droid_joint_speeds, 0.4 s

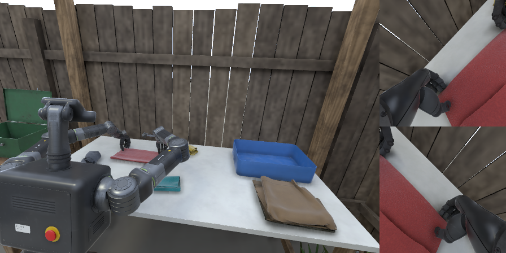R joints 109 26 -100 66 76 -54 37, 723 -141 16, 0 0 -100, 98 17 0, 30, tips 15 22 124, 21 69 125, 4 65 125, -12 68 122, -28 68 109. L joints 103 24 -90 62 74 -57 29, 732 130 16, 0 0 -100, -97 24 0, 32, tips 14 -22 124, 21 -70 125, 4 -67 125, -13 -69 121, -28 -70 109. Torso joints 145. Base. Camera -361 -491 641, 93 12 -35, 14 -99 4

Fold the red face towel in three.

[0.01, 0.04, 0.00, 0.08, -0.03, -0.01, 0.05, 0.82, -0.002, 0.012, -0.001, 0.000, -0.015, 0.000, 0.000, -0.013, 0.000, 0.000, -0.018, 0.000, 0.000, -0.012, 0.000, 0.00, 0.04, 0.00, 0.08, -0.02, -0.01, 0.05, 0.79, 0.000, -0.011, 0.000, 0.000, 0.013, 0.001, 0.000, 0.015, 0.000, 0.000, 0.013, 0.000, 0.000, 0.016, 0.000, 0.000, 0.000, 0.000, 0.000]
